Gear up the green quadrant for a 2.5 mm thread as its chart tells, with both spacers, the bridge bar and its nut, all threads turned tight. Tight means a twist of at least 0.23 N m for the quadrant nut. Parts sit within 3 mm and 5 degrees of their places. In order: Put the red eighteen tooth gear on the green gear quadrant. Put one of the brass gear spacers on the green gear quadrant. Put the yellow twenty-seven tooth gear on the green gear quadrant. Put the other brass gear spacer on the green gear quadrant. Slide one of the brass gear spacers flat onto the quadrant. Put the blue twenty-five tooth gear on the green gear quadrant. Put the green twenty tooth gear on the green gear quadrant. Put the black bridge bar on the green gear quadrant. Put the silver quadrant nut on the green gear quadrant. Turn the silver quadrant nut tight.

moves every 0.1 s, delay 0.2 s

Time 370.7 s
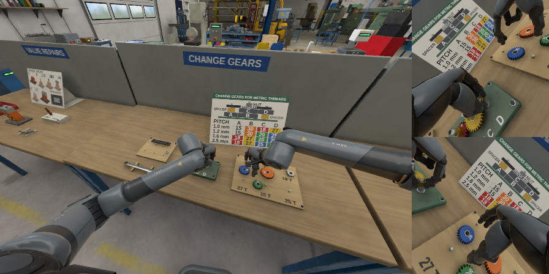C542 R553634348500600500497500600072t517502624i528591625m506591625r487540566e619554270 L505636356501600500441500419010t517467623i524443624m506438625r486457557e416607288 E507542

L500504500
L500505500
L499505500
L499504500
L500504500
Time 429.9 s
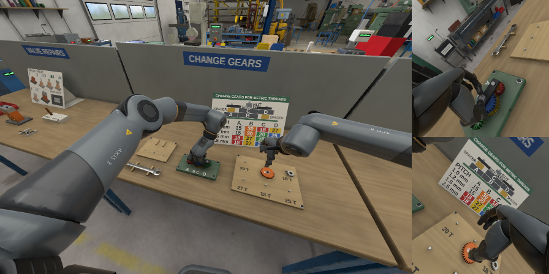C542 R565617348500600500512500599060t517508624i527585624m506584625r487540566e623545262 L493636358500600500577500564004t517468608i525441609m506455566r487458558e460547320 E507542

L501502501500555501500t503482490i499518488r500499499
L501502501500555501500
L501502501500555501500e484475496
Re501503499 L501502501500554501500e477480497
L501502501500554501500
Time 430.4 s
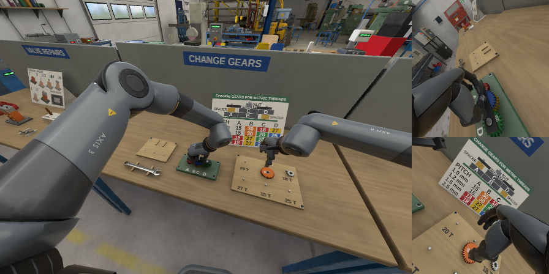C542 R565617348500600500512500599060t517508624i527585624m506584625r487540566e623545262 L491637358500600501594501467004t517468608i525441609m506455564r486457557e460530317 E507542

L501502501500555501500e472484495
L501502501500554501500e465489496
L500502501500548501500e461498497
L500502501500541501500
L500502501500531500500e473502496
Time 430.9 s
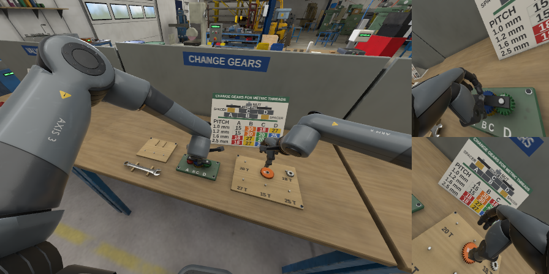C542 R565618348500600500512500599060t517508624i527585624m506584625r487540566e623546261 L491637359500600501522501403003t517468607i525441609m506455564r486457557e445521315 E507542

L499502500500523500500e475506497
L499502500500515500500
L499502500500509500500e492503499
L499502500500504500500
hold
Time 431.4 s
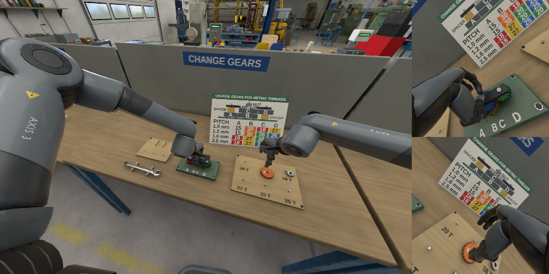C542 R565617348500600500512500599060t517508624i527585624m506584625r487540566e623546261 L491637360500600501475501403004t517468607i525441610m506455564r486457557e431522313 E507542

R500500500
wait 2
Le507497501
Le514492500
L499502500t503486493i499515491m500500499e517491500
L500502500t501495498i500505497m500500499e512494500
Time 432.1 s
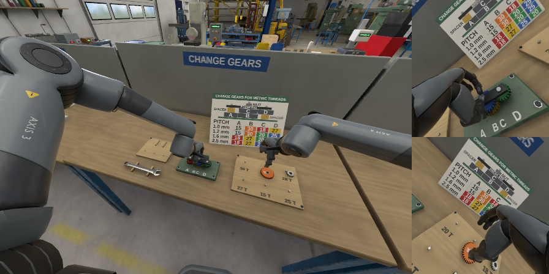C542 R565618348500600500512500599060t517508624i527585624m506584625r487540566e623546261 L491637360500600501473501404003t517468607i525441610m506455564r486457557e431521313 E507542

L501502500t500501500i500499500m500500501e504498500
Lt500502500m500500501
Lt500503500i500498500
L501501499500497500500t500503500i500497500
L501500499500493500500t500506501i501492500m500500501r500501501
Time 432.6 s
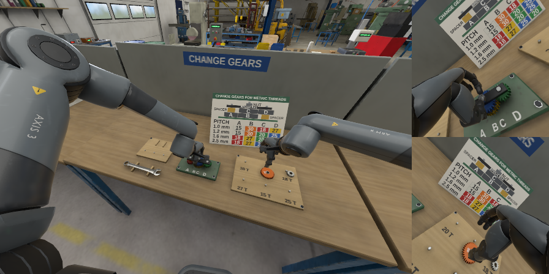C542 R565618348500600500512500599060t517508624i527585624m506584625r487540566e623546261 L491637360500600501473501404005t517469607i525441609m506455564r486457557e436518312 E507542

L501499499500487500500t500507500i501491500m500501505r500501505
L500500499500480499500t501505500m500500506r500503507
L500500499499470499500m500500506r500502507
L500500499499461499500m500500505
L501500499500455500500m500500504r500500503e526512507
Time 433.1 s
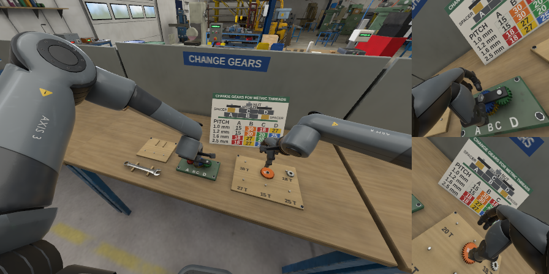C542 R565617348500600500512500599060t517508624i527585624m506584625r487540566e623546261 L491637359501600501499501400017t517477607i526431609m506456570r487459563e438520313 E507542

L501500498500450500500
L502500498499448499500
L502501498499447499500m500500501
L501501499499447499500
L501500499499448499500
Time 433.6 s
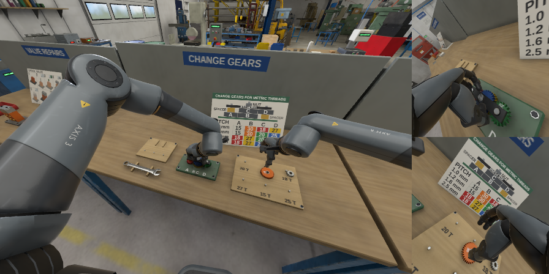C542 R565617348500600500512500599060t517508624i527585624m506584625r487540566e623546261 L492637358501600501578500437018t518477607i526430609m506456574r487460567e449528317 E507542

L501500499499448500500
L502500500500449500500
L501501500500449499500e508528502
L501500500500448498500
L500500501500448499500
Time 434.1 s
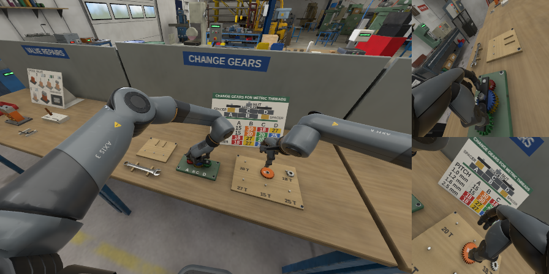C542 R565617348500600500512500599060t517508624i527585624m506584625r487540566e623546261 L493637358500600501595500531018t518477607i526430609m506456575r487460567e457544320 E507542

L500501501500449499500
L500501501500448499500
L500500502500449498500
L500500503500448498500
L499500502500448499500
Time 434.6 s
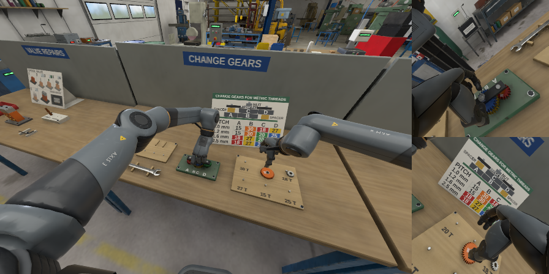C542 R565618348500600500512500599060t517508624i527585624m506584625r487540566e623546261 L494637358499600501526500597018t518477607i526430609m506456575r487460567e454557320 E507542

L499500502500448499500e454495497
L499500502501449498500
L499500502501448498500
L499499502501448498500
L498499502501448498500
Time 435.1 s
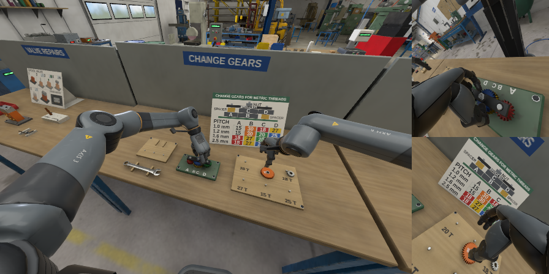C542 R565617348500600500512500599060t517508624i527585624m506584625r487540566e623546261 L494637359499600500434499575018t518477607i526430609m506456575r487460567e433557319 E507542

L498499501501448498500
Re500499500 L499499500501448498500e470476484
L500498499502449498500
L501498499502454498500
L503498498501458498500
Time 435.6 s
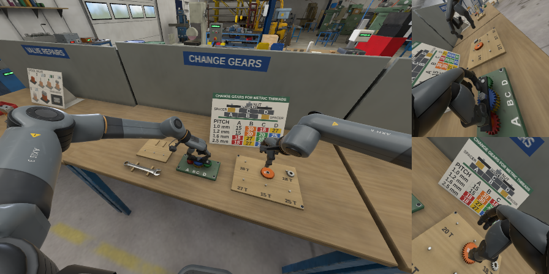C542 R565617348500600500512500599060t517508624i527585624m506584625r487540566e623545261 L494637360499600499401499486018t518477607i526430609m506456575r487460567e411549311 E507542

L503497498501467498500
L500497500501479499500
L499499500501488500500
L499499499501492501500
L502498499501493499500e511490500
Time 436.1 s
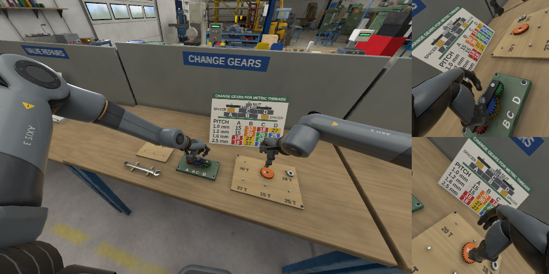C542 R565618348500600500512500599060t517508624i527585624m506584625r487540566e622545261 L493637360501600500428501431018t518477607i526430609m506456575r487460567e420526311 E507542

L504497500501492498500e495502499
L498501500500491501500e488507499
L494503499499492502500
L496502499500492501500e500500500
L500500500500492500500e502500500
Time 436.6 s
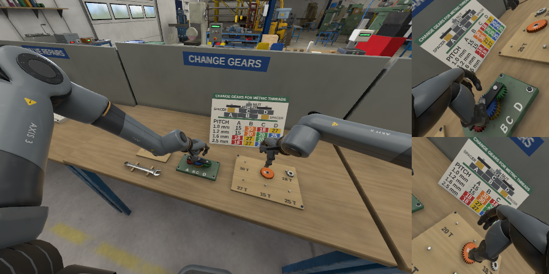C542 R565618348500600500512500599060t517508624i527585624m506584625r487540566e623546261 L493637360501600500439501421018t518477607i526430609m506456575r487460567e423524311 E507542

L501500500500491500500
L501499499501491500500e503499501
L500499499500489500500e501501501
L499500499500474499500e502507504
L499501499500457499500e502519508
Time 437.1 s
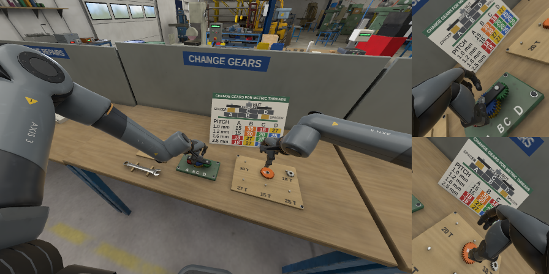C542 R565617348500600500512500599060t517508624i527585624m506584625r487540566e623545261 L493637360500600501453501412018t518477607i526430609m506456575r487460567e424523311 E507542

L499501497500449500500e506526511
L499500496500449500500
L501500496500456500500
L501499498500466500500
L501499499500477501500e519504505
